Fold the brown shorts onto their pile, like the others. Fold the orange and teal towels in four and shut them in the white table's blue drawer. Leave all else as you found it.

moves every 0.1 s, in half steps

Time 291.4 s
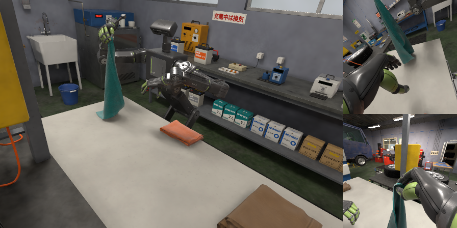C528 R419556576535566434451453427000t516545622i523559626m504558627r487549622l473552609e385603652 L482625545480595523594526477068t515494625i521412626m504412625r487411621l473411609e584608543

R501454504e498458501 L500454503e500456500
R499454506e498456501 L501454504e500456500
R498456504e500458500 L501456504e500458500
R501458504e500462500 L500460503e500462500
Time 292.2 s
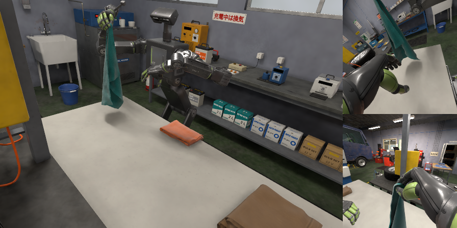C528 R419538576535566434451453427000t516545622i523559626m504558627r487549622l473552609e385584652 L482607545480595523594526477068t515494625i521412626m504412625r487411621l473411609e584589543

R501470504e498470504 L501468504e501460502
R501482504e500484503 L501482504e501474502
L500492503
hold
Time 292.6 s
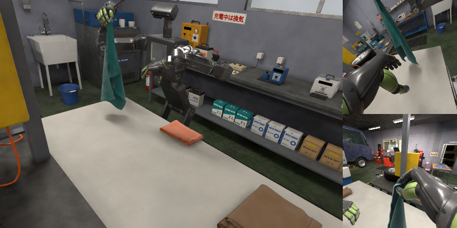C528 R419534576535566434451453427000t516545622i523559626m504558627r487549622l473552609e384580653 L482603546480595523594526477068t515494625i521412626m504412625r487411621l473411609e585583543

hold
hold
hold
B499499500
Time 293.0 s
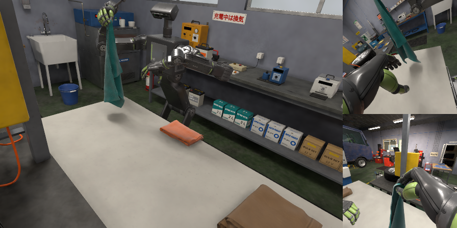C528 R419534576535566434451453427000t516545622i523559626m504558627r487549622l473552609e384580653 L482603545480595523594526477068t515494625i521412626m504412625r487411621l473411609e585583543

B493494499
B481484498
B471475496
B466470496
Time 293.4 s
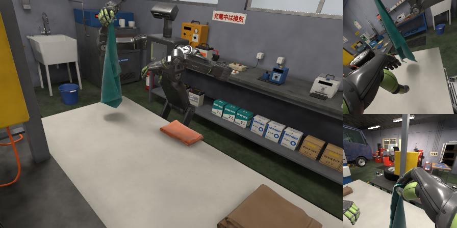C528 R419534584535567434450454427000t516545622i523559626m504558627r487549622l473552609e385580663 L482603553480595524594526477068t515494625i521412626m504412625r487411621l473411609e585583552

B467472496
B475479497
B488490498
hold
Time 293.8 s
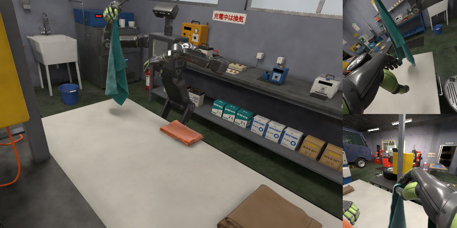C528 R419533605534565432449452428000t516545622i523559626m504558627r487549622l473551609e386580678 L482602573480595522593525475068t515494625i521412626m504412625r487411621l473411609e584584566

hold
hold
hold
hold
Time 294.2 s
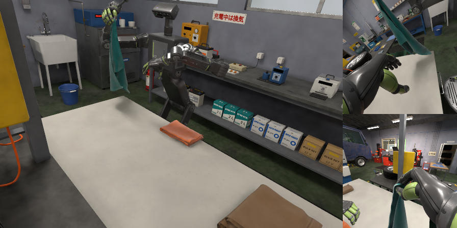C528 R419534598535566434449454427000t516545622i523559626m504558627r487549622l473551609e386580677 L482603567480595524593526475068t515494625i521412626m504412625r487411621l473411609e584584565

hold
hold
hold
hold
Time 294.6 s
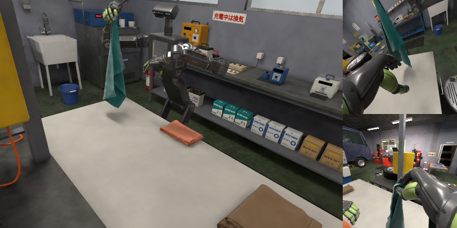C528 R419534601534566433449453428000t516545622i523559626m504558627r487549622l473551609e386580678 L482603570480595523593526475068t515494625i521412626m504412625r487411621l473411609e584584565

hold
hold
hold
hold
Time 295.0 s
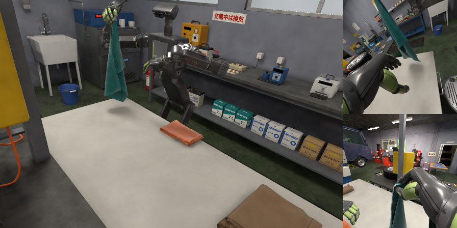C528 R419534600534566433449453428000t516545622i523559626m504558627r487549622l473551609e386580678 L482603569480595523593526475068t515494625i521412626m504412625r487411621l473411609e584583565

hold
hold
hold
hold
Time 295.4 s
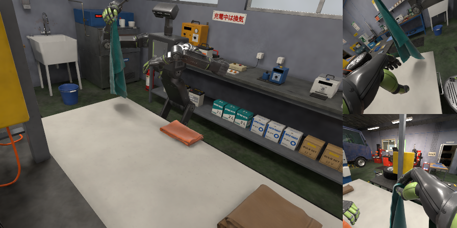C528 R419534600534566433449453428000t516545622i523559626m504558627r487549622l473551609e386580678 L482603569480595523593526475068t515494625i521412626m504412625r487411621l473411609e584583565

hold
hold
hold
hold
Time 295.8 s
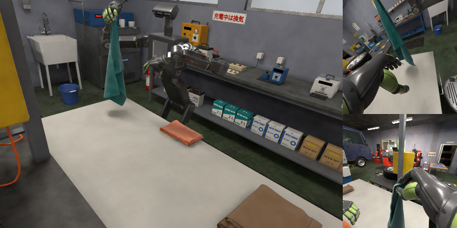C528 R419534600534566433449453428000t516545622i523559626m504558627r487549622l473551609e386580678 L482603569480595523593526475068t515494625i521412626m504412625r487411621l473411609e584583565

hold
hold
hold
hold
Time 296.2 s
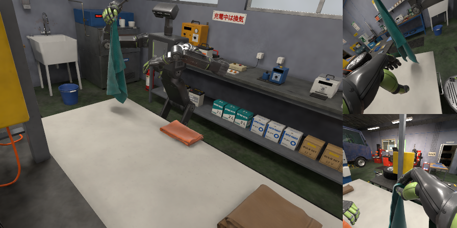C528 R419534600534566433449453428000t516545622i523559626m504558627r487549622l473551609e386580678 L482603569480595523593526475068t515494625i521412626m504412625r487411621l473411609e584583565

hold
hold
hold
hold
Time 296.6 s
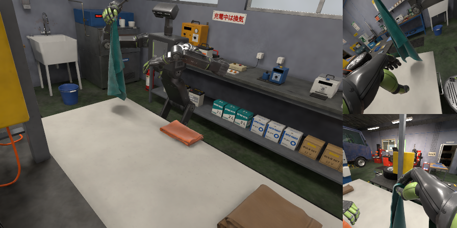C528 R419534600534566433449453428000t516545622i523559626m504558627r487549622l473551609e386580678 L482603569480595523593526475068t515494625i521412626m504412625r487411621l473411609e584583565

hold
hold
hold
hold
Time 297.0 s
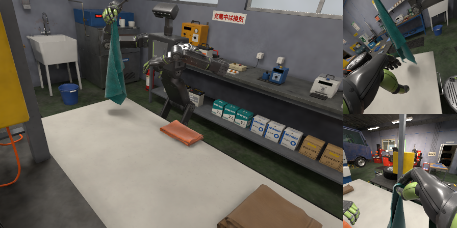C528 R419534600534566433449453428000t516545622i523559626m504558627r487549622l473551609e386580678 L482603569480595523593526475068t515494625i521412626m504412625r487411621l473411609e584583565

hold
hold
hold
hold
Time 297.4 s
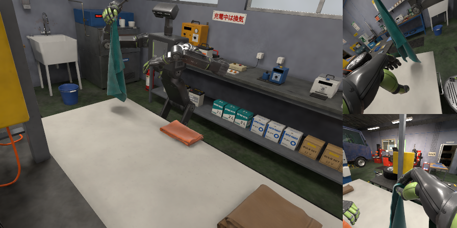C528 R419534600534566433449453428000t516545622i523559626m504558627r487549622l473551609e386580678 L482603569480595523593526475068t515494625i521412626m504412625r487411621l473411609e584583565

hold
hold
hold
hold
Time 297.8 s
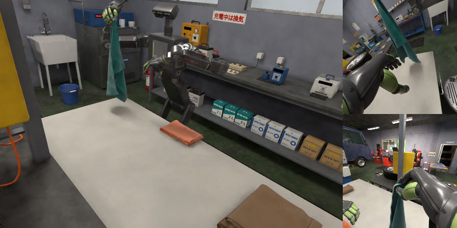C528 R419534600534566433449453428000t516545622i523559626m504558627r487549622l473551609e386580678 L482603569480595523593526475068t515494625i521412626m504412625r487411621l473411609e584583565

hold
hold
hold
hold
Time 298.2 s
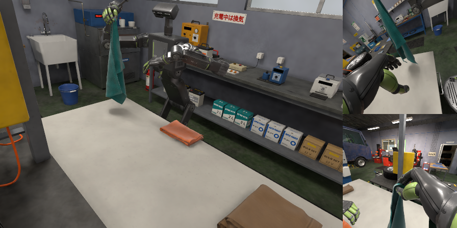C528 R419534600534566433449453428000t516545622i523559626m504558627r487549622l473551609e386580678 L482603569480595523593526475068t515494625i521412626m504412625r487411621l473411609e584583565

hold
hold
hold
hold
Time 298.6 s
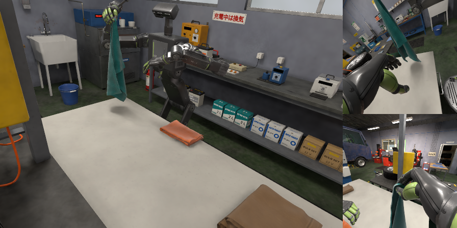C528 R419534600534566433449453428000t516545622i523559626m504558627r487549622l473551609e386580678 L482603569480595523593526475068t515494625i521412626m504412625r487411621l473411609e584583565

hold
hold
hold
hold
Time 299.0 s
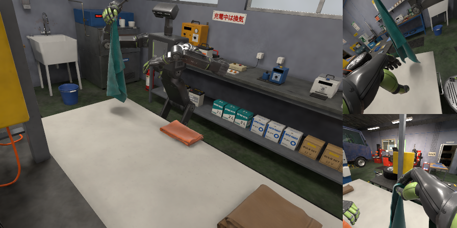C528 R419534600534566433449453428000t516545622i523559626m504558627r487549622l473551609e386580678 L482603569480595523593526475068t515494625i521412626m504412625r487411621l473411609e584583565

hold
hold
hold
hold
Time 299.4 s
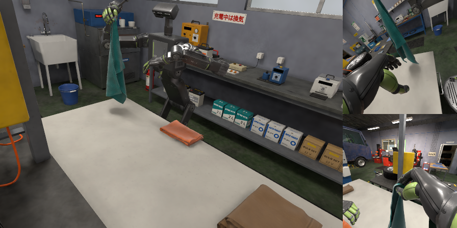C528 R419534600534566433449453428000t516545622i523559626m504558627r487549622l473551609e386580678 L482603569480595523593526475068t515494625i521412626m504412625r487411621l473411609e584583565

hold
hold
hold
hold
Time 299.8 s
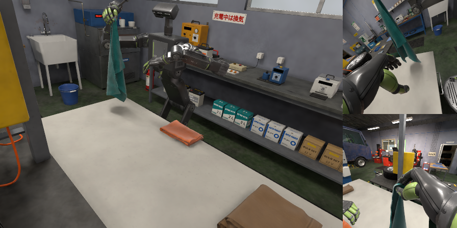C528 R419534600534566433449453428000t516545622i523559626m504558627r487549622l473551609e386580678 L482603569480595523593526475068t515494625i521412626m504412625r487411621l473411609e584583565

hold
hold
hold
hold
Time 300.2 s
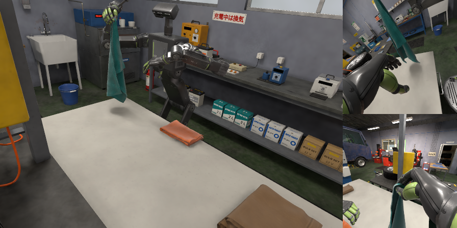C528 R419534600534566433449453428000t516545622i523559626m504558627r487549622l473551609e386580678 L482603569480595523593526475068t515494625i521412626m504412625r487411621l473411609e584583565

hold
hold
hold
hold
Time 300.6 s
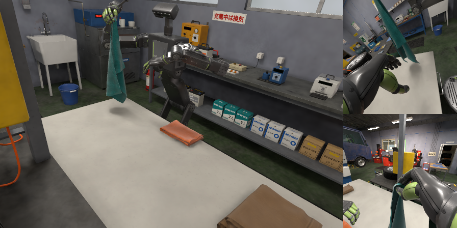C528 R419534600534566433449453428000t516545622i523559626m504558627r487549622l473551609e386580678 L482603569480595523593526475068t515494625i521412626m504412625r487411621l473411609e584583565

hold
hold
hold
hold
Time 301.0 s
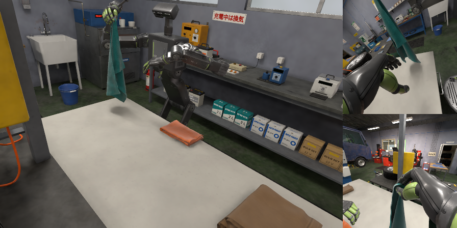C528 R419534600534566433449453428000t516545622i523559626m504558627r487549622l473551609e386580678 L482603569480595523593526475068t515494625i521412626m504412625r487411621l473411609e584583565

hold
hold
hold
hold
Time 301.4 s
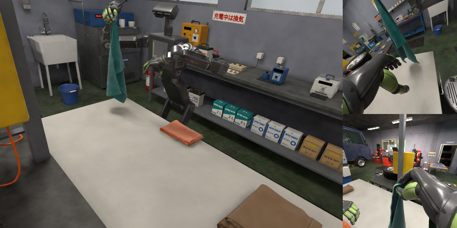C528 R419534600534566433449453428000t516545622i523559626m504558627r487549622l473551609e386580678 L482603569480595523593526475068t515494625i521412626m504412625r487411621l473411609e584583565

hold
hold
hold
hold
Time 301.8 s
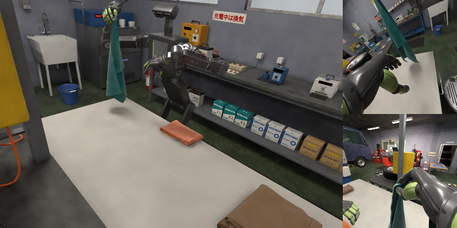C528 R419534600534566433449453428000t516545622i523559626m504558627r487549622l473551609e386580678 L482603569480595523593526475068t515494625i521412626m504412625r487411621l473411609e584583565

hold
hold
hold
hold
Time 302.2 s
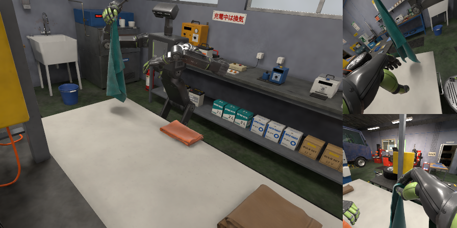C528 R419534600534566433449453428000t516545622i523559626m504558627r487549622l473551609e386580678 L482603569480595523593526475068t515494625i521412626m504412625r487411621l473411609e584583565

hold
hold
hold
hold
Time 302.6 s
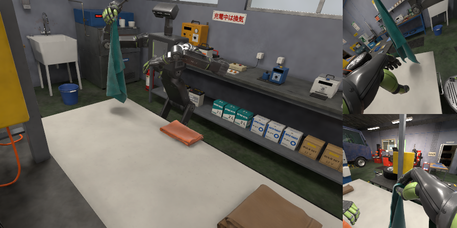C528 R419534600534566433449453428000t516545622i523559626m504558627r487549622l473551609e386580678 L482603569480595523593526475068t515494625i521412626m504412625r487411621l473411609e584583565

hold
hold
hold
hold
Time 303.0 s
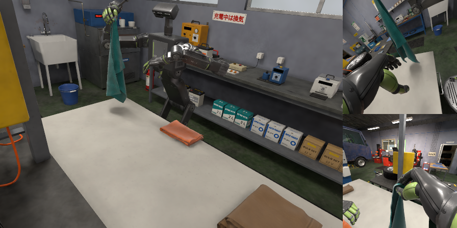C528 R419534600534566433449453428000t516545622i523559626m504558627r487549622l473551609e386580678 L482603569480595523593526475068t515494625i521412626m504412625r487411621l473411609e584583565

hold
hold
hold
hold
hold
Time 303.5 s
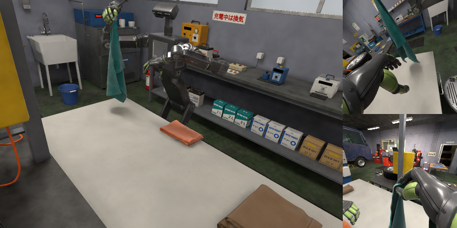C528 R419534600534566433449453428000t516545622i523559626m504558627r487549622l473551609e386580678 L482603569480595523593526475068t515494625i521412626m504412625r487411621l473411609e584583565

hold
hold
hold
L498504504506496501500i500501500l499499500
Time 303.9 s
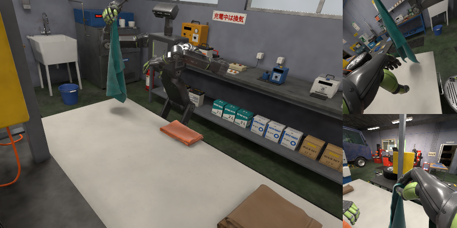C528 R419534600534566433449453428000t516545622i523559626m504558627r487549622l473551609e386580678 L482603569480595524594526476068t515494625i521412626m504412625r487411621l473411609e584583565

L495510504511492501500t500495500m500502500r500501500
L494514505514490502500t500499500m500501500
L492518506518488501500t500491500i500504500m500503500r500501500l500501500
L489522506522484502500t500501500i500501500m500501500r500501500
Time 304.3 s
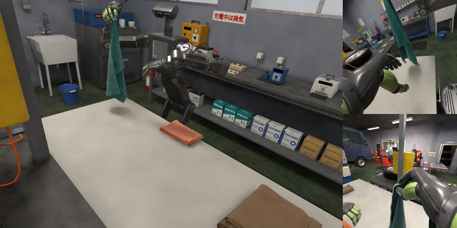C528 R419534600534566433449453428000t516545622i523559626m504558627r487549622l473551609e386580678 L480607570477591534595529488060t515489625i521415626m504415625r487412621l472411609e586583566

L488524504524482504500t500494500i500503500m500503500r500502500l500501500
L487524506524484501500t500503500i500500499m500499500
L485524507524484501500t500501500i500499500m500501500l500501500
L485524507525482503500t500503500i500499500m500499500r500501500
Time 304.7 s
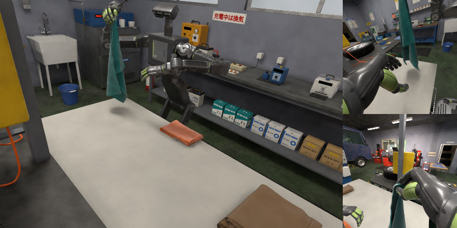C528 R419534600534566433449453428000t516545622i523559626m504558627r487549622l473551609e386580678 L477612571470583547595531506060t515490625i521414625m504415625r487414621l472413609e587583567

L488524507525482503500t500501499i500501500m500501500r500501500l500501500
L487524506525482503500t500495500i500505500m500502500r500501500
L485524507522482502500t500501500i500501500m500501500r500501500l500501500
L483524508522484502500t499500500r500501500
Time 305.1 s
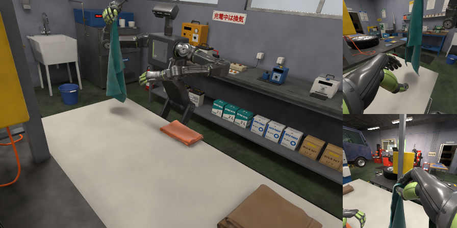C528 R419534600534566433449453428000t516545622i523559626m504558627r487549622l473551609e386580678 L473618572461572557592530525058t515489625i521417625m504416625r487415621l473414609e587584568

L483522508525484503500t500501500i501500500m500501500r500502500l500501500
L482522507525482503500i500501500
L482524507525482503500l500501500
L483524508525484503500t500493500i500503500m500502500r500501500
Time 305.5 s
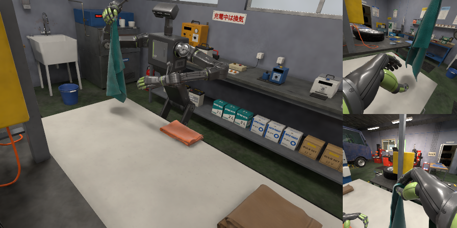C528 R419534600534566433449453428000t516545622i523559626m504558627r487549622l473551609e386580678 L469623574452559565587525542057t515489625i521417625m504417625r487417621l473415609e586588567

L483522508522484502500t500498500i500502500r500501500l500501500
L482522509521482507500t500491499i500505500m500503500r500501500l500501500
L480522511522482511500t500500499i500501500m500501500r500502500l500502500
L482522509520482512500t500502500l500501500e499562518
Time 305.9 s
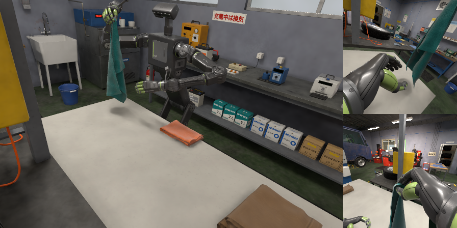C528 R419534600534566433449453428000t516545622i523559626m504558627r487549622l473551609e386580678 L464628575440544567579521557048t515484624i521421625m504420625r487418622l473417609e585595568

L482522509518480513500l500501500e500576528
L480524511518480513500r500501500e498582535
L479522512518480513500t500499500i500501500m500501500r500501500l500501500e493582539
L479522509518480513500t500499500r500501500e489580544
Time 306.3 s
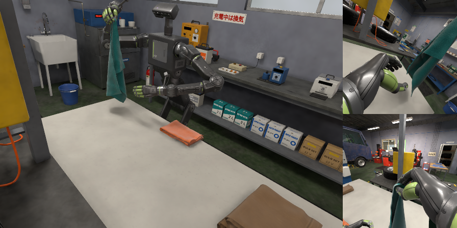C528 R419534600534566433449453428000t516545622i523559626m504558627r487549622l473551609e386580678 L460632576427528562567519571051t515486624i521421625m504420625r487420622l473418609e585612576

L478522510518480513500r500502500l500502500e486582553
L476522509518480513500t500493500i500504500m500502500e481582559
L475522510518480513500t500499500i500501500m500501500r500502500e475580564
L474522513518482513500t500491499i500505500m500503500
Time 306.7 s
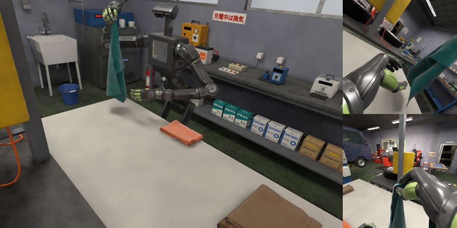C528 R419534600534566433449453428000t516545622i523559626m504558627r487549622l473551609e386580678 L454637578416511553554514583045t515483624i521423625m504422625r488422622l473419609e581630589

L473522511518480513500t500501500i500500499m500502500r500501500l500501500
L473520511518480513500i500499500m500501500
L473520511518482513500t500503500i500499500m500501500r500501500l500502500
L475518510516482513500
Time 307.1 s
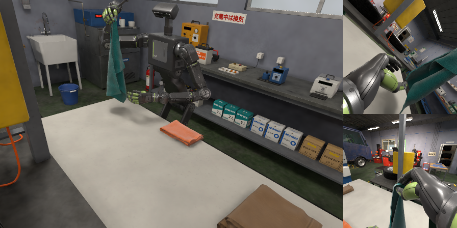C528 R419534601534566433449453428000t516545622i523559626m504558627r487549622l473551609e386580678 L447641579409496541540506591044t515482624i521424625m504424625r488423622l473421609e573645606

L476518509514484512500t500499500r500501500
L481514508513486510500r500501500
L486510508511490507500
L494504505505494503500
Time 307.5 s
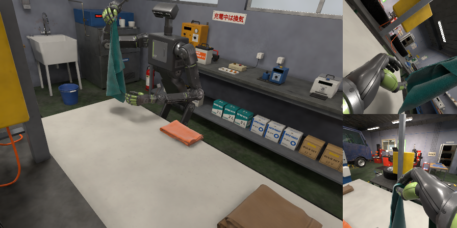C528 R419534601534566433449453428000t516545622i523559626m504558627r487549622l473551609e386580678 L443644580406487531531500595043t515482624i521424625m504424625r488424622l473422609e563652621

Lt500501500
hold
hold
hold
